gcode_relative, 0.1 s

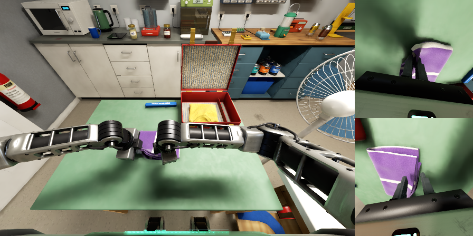R 335 51 61, 19 14 -97, -95 -24 -22, 34. L 360 170 37, 22 -11 -97, 97 -7 23, 9. Base. Head 0 49. Camera 118 0 526, 66 0 -75, 0 -100 0

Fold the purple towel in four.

T1 G91 G1 X-0.7 Y0.1 Z2.1
T2 G91 G1 X0.0 Y0.0 Z0.0 A0.0 B0.0 C0.0 S6.1
